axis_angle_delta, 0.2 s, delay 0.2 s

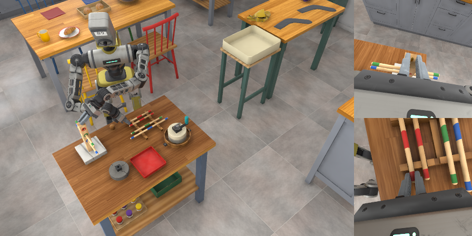R 415 28 804, -4 53 -85, 90 38 19, 11. L 578 -228 1060, 33 -78 -54, -92 -39 0, 14. Base. Camera 1860 61 2349, -66 14 -73, 24 97 -3

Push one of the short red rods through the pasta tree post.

right position: 0.0 -0.1 0.4; rotation: 0.80 0.59 -0.12 0.2; gripper: 0.0
left position: 0.1 0.0 -1.1; rotation: 0.87 0.49 0.03 1.5
base: 0.0 0.0 0.0
